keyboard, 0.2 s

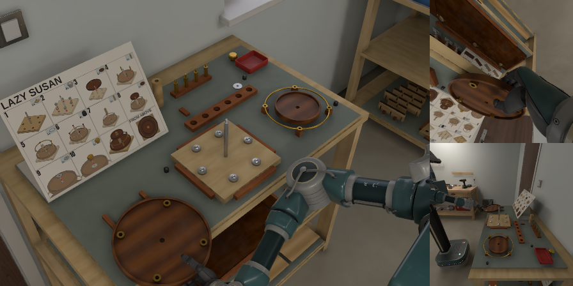R -73 1048 638, -68 -2 73, -1 100 2, 29, tips 15 25 124, 21 69 125, 4 69 125, -13 70 122, -27 72 109. Base. Camera 1066, 0 70 71, 100 0 0

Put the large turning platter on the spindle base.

> a2 w3 x1
